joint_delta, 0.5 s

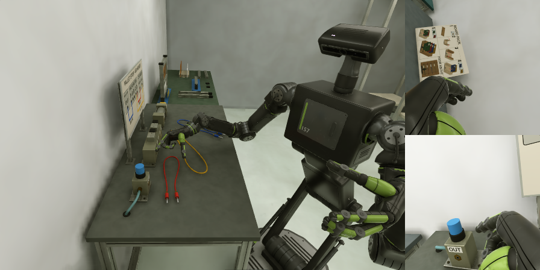R joints 2 32 16 106 55 -45 35, 538 -350 979, 55 62 -56, 82 -51 24, 72, tips 15 -12 123, 15 105 124, 6 44 75, -10 40 66, -21 39 59. L joints 30 24 21 131 46 -78 103, 500 277 1260, 64 -76 13, -76 -60 25, 96, tips 15 12 123, 21 -106 124, 4 -106 125, -13 -107 122, -28 -104 102. Torso joints 452. Base. Camera 874 415 1540, -47 -73 -49, -85 52 4

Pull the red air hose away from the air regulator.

R588501438477464282532500t500500500i500500501m500500500r500500500l500500500 L501501500500501499501500 B500500500
